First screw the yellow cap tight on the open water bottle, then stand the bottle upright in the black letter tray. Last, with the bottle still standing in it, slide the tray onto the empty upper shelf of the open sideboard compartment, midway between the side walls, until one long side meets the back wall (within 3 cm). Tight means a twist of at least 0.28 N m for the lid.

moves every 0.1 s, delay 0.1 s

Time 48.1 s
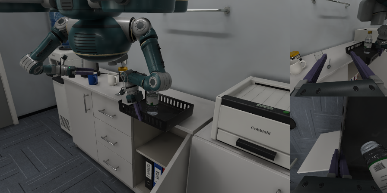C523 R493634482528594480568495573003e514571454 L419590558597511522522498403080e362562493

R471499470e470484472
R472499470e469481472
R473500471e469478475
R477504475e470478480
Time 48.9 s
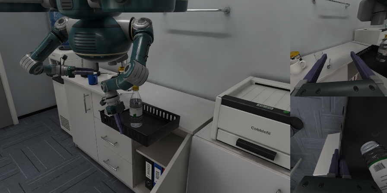C523 R473640460528594479568496573003e490557436 L419590558597511522522498403080e362562493

R500514499e491501503
R501510501e494501503
R500505501e496501502
R501500501e498499500
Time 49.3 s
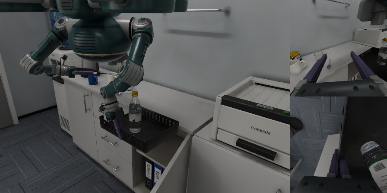C523 R472646459527594479568496573003e486558437 L419590558597511522522498403080e362562493

Re499498499
hold
hold
hold
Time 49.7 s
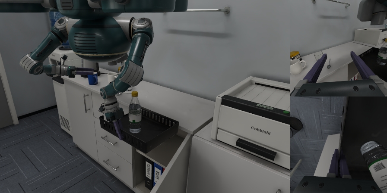C523 R472647459528594480569496573003e486558437 L419590558597511522522498403080e362562493

hold
R502498502503500498500
R503498502
hold
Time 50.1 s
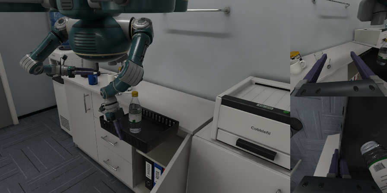C523 R472647460528594480568495573003e486558437 L419590558597511522522498403080e362562493

hold
hold
L500501500
R501501501e499503500 L500503500e498501501
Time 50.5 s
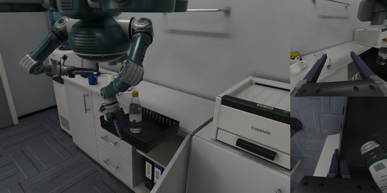C523 R473647459528594480569495573003e486558437 L419590558597511522522498403080e362562493

R501506501e499508500 L501507500e498506501
R501510501e499511500 L501511500e499511500
R501513501e499514499 L500515500e500515500
R500516501e499518500 L500519500e500519500
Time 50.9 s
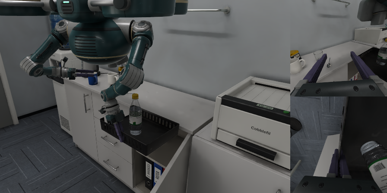C523 R473651459528594480568495573003e486561437 L419593558597511522522498403080e361564494

R500520501e499521500 L500523500e500522501
R501523501e499523501 L500526500e501523501
R501524501e499523502 L500527500e501524502
R501523501e499523501 L500525500e501524501
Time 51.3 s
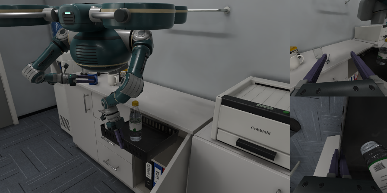C523 R472661460528594480568495573003e486570438 L419604558597511522522498403080e362573494

R501521500e499522500 L500523500e501523500
R501520500e500521500 L501522500e500522500
R500519501e500521500 L501521500e500521500
R500519501e500521500 L500522500e500522500
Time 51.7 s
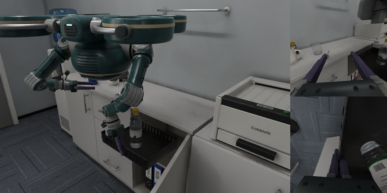C523 R473671459528594480568495573003e485580438 L419614558597511522522498403080e362584494

R501520501e500521500 L500522500e500522500
R501520500e500522500 L500523500e500522500
R501521501502500497500e500522500 L500523500e500522500
R501521501e500522500 L500523500e500523500
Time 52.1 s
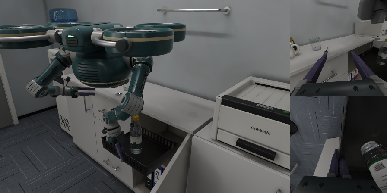C523 R472681460528594480568495573003e486590438 L419624558597511522522498403080e362593494

R501521501e500522500 L500523500e500523500
R501521500e501522499 L501523500e500523500
R501520500e501521499 L501523500e500522500
R500520501e501522499 L500523499e500522500
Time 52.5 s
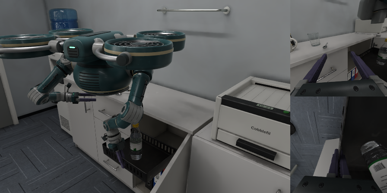C523 R473691459528594480568495573003e485600438 L419634558597511522522498403080e362603494

R500521501e501522500 L500523500e500523500
R500520501e501522499 L500522500e500523500
R501521501e501522499 L500523500e501523500
R501522501e501522500 L500524500e501523501
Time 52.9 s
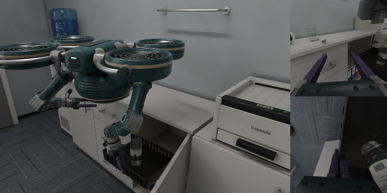C523 R472702460528594480568495573003e485613438 L419645558597511522522498403080e362616494

R501522500e501522500 L500524500e500523501
R501520501e501521499 L501522500e500522500
R501520501e501521499 L501522500e500522500
R501520501e501521499 L500522500e500522500
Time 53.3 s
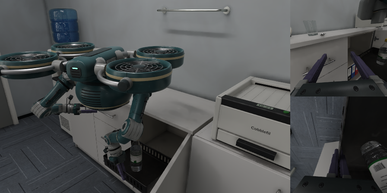C523 R472711460528594480568495573003e485620438 L419654558597511522522498403080e362623494

R500521500e501522500 L500523500e500523500
R500520500e501521499 L500522500e500522500
R501516501e502519498 L500518500e499521499
R501512501e502516497 L500515499e499517499
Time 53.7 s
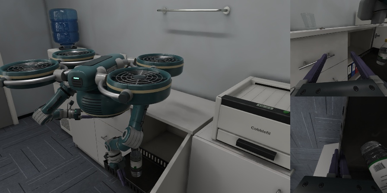C523 R472720460528594480568495573003e485630438 L419663558597511522522498403080e362633494

R501508500e501512499 L500511499e501511499
R501504501e500506500 L500506500e500506500
R501501501e500501501
hold
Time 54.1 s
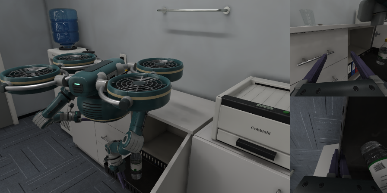C523 R472724460528594480568495573003e486636437 L419667558597511522522498403080e361639493

hold
hold
R504498504
R507498508
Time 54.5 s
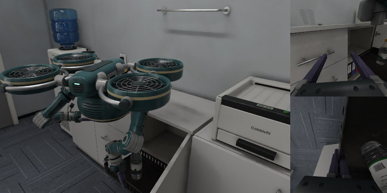C523 R472724460528594480568495573003e486636437 L419667558597511522522498403080e361639494

R513499513
R518499519
R523499524
R527499529
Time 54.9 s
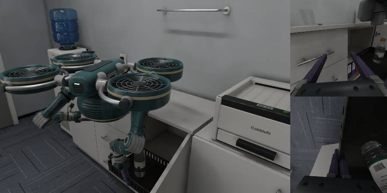C523 R478724466528594479569496573003e487637439 L419667558597511522522498403080e361639494

R529499531e512515512
R531499533e513516515
R532499534e511515516
R531499533e510515517
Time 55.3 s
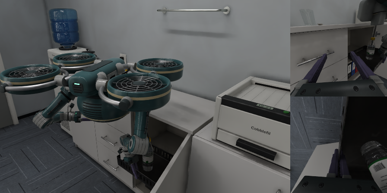C523 R491725479528594479569496573003e492644444 L419667558597511522522498403080e361639493

R531500533e510514518
R531500533
R532499533
R532499534
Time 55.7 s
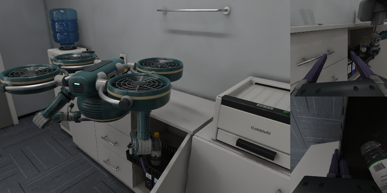C523 R503725493527594479569496573003e497651452 L419667558597511522522498403080e361639494

R531499533
R530499533
R529500532e515508526
R527500529e515506525
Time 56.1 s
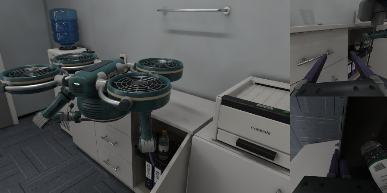C523 R516726506527594479569496573003e502656463 L419667558597511522522498403080e361639494

R525501525e511504521
R521502521e508503518
R516502517e506502514
R511501513e503501510
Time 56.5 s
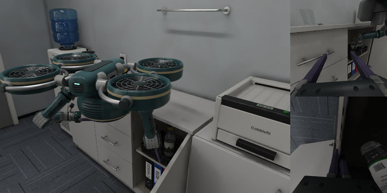C523 R526728516528594479569496573003e508658474 L419667558597511522522498403080e361639493

R508500508e501500506
R505500505e500500503
R503499504e500501501
Re500501500
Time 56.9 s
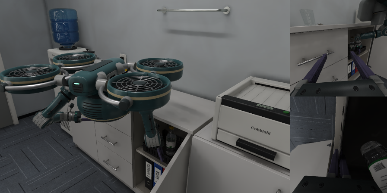C523 R528729519528594479569495573003e509658477 L419667558597511522522498403080e361639494

hold
hold
hold
R502500501
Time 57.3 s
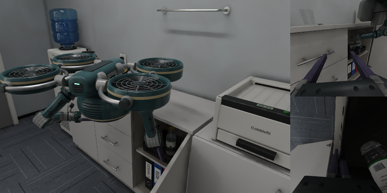C523 R528729519528594480569495573003e509658478 L419667558597511522522498403080e361639494

R502502501
R501502501
R501502502
R501503502
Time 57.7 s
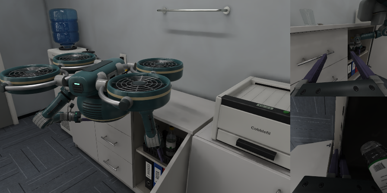C523 R528730519528594480569495573003e509658478 L419667558597511522522498403080e361639494

R501504501
R501498501
hold
hold
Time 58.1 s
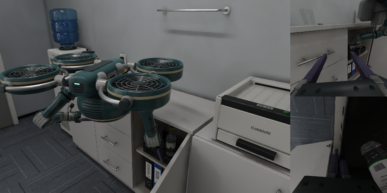C523 R528731519528594480569495573003e509658478 L419667558597511522522498403080e361639494

hold
R501498501
hold
R501498501502500498540
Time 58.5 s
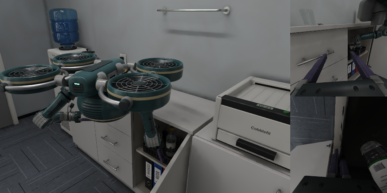C523 R528731519528594480569495573003e509658478 L419667558597511522522498403080e361639494

R501500501500500500540
R502500501500500500540
R501500500500500500540
R501500499500500500540
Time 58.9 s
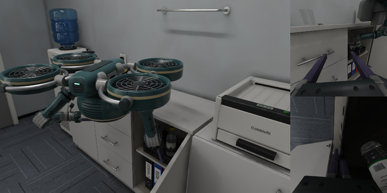C523 R529731519528594480568495573008e509658478 L419667558597511522522498403080e361639494

R499500499500500500538
hold
hold
hold
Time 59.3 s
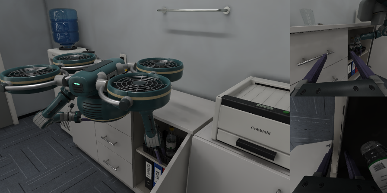C523 R529731519528594480568495573044e509658478 L419667558597511522522498403080e361639494

hold
hold
R500499501501500499500
R501497503503500498500
R501495505505500496500
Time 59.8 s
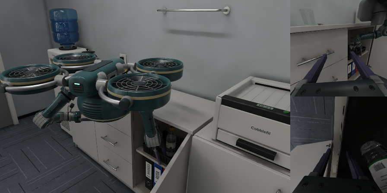C523 R529731519529594480568494573050e509658478 L419667558597511522522498403080e361639494

R502493508506500493500
R503491511508500491500
R505491512509500491500
R508492512511500489500
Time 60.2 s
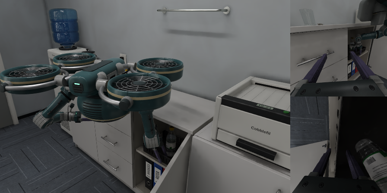C523 R530727523539592491567479571050e507658475 L419667558597511522522498403080e361639494

R511492513512500488500
R515492516514500486500
R519491520515500485500
R519492521512500488500e502500501
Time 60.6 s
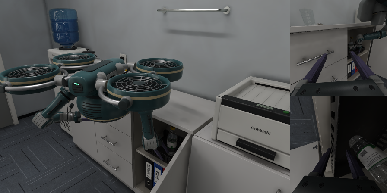C523 R534724528555583506561455565051e505658472 L419667557597511522522498403080e361639494

R518494519509500491500e505500506
R518496518506500494500
R515498516
R512498513
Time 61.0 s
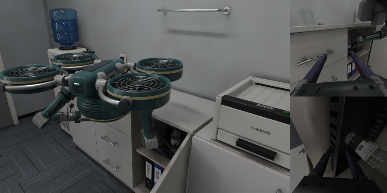C523 R540723535564576515555442559051e506658474 L419667557597511522522498403080e361639494

R509499509
R506499505
hold
hold
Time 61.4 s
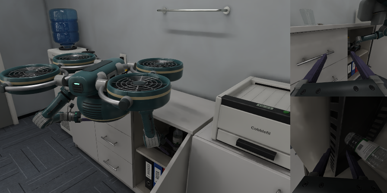C523 R543722538564575515555441559051e508658477 L419667558597511522522498403080e361639494

hold
R501500501
R502500502
R503500503
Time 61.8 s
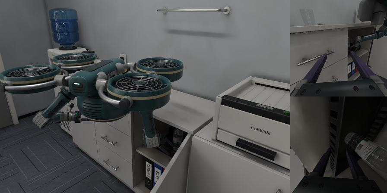C523 R543722538564575515555441559051e508658477 L419667558597511522522498403080e361639494

R505500505
R506500506
R506500506
R506499506
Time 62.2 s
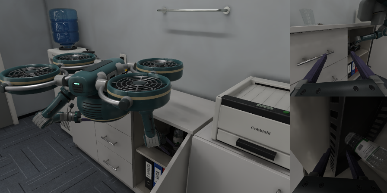C523 R544722539564576515555442559051e508658478 L419667557597511522522498403080e361639494

R506499506
R506499506
R506499507
R502499502
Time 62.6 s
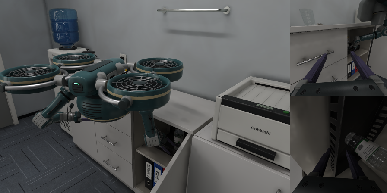C523 R545723540564576514556442560051e509659480 L419667557597511522522498403080e361639494

hold
hold
hold
R502499503
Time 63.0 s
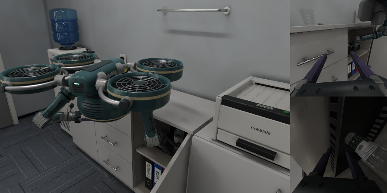C523 R545723540564576515555442559051e508659479 L419667557597511522522498403080e361639494

hold
hold
R500496502
R498493500501500499500
R494491494
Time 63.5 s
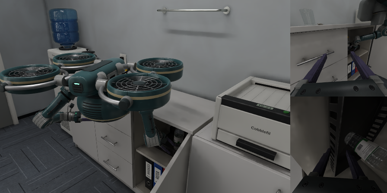C523 R545722540564575515555441559051e508659479 L419667558597511522522498403080e361639494

R487492487501500499500
R479494478
R474496473
R470498468
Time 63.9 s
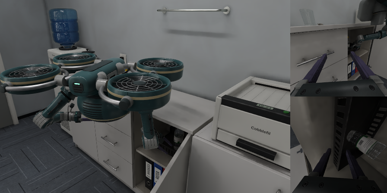C523 R539718534565575516555440559050e505658472 L419667558597511522522498403080e361639494

R469500467e477492471
R471501468e474490473
R475501473e474490477
R481500480
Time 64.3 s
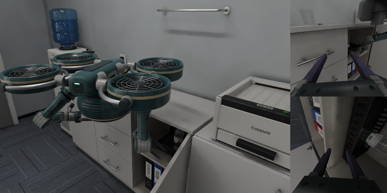C523 R526718520565575516555440559050e497655460 L419667558597511522522498403080e361639494

R488500488
R496500495
hold
hold
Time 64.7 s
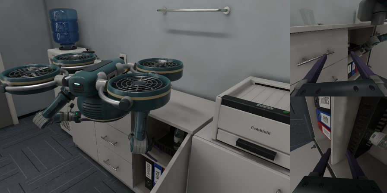C523 R522718516565574516555440558050e491652455 L419667558597511522522498403080e361639494

R500500500
hold
hold
R499500500
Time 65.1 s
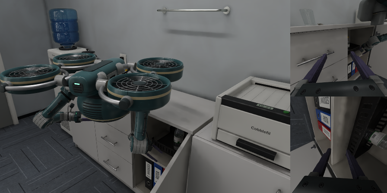C523 R522718516565574516555440559050e491652455 L419667558597511522522498403080e361639494

hold
hold
hold
hold
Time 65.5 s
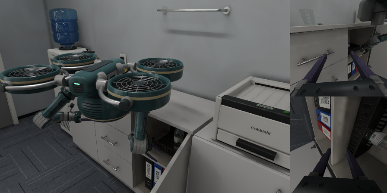C523 R521718516565574516555440559050e491652455 L419667558597511522522498403080e361639494

done
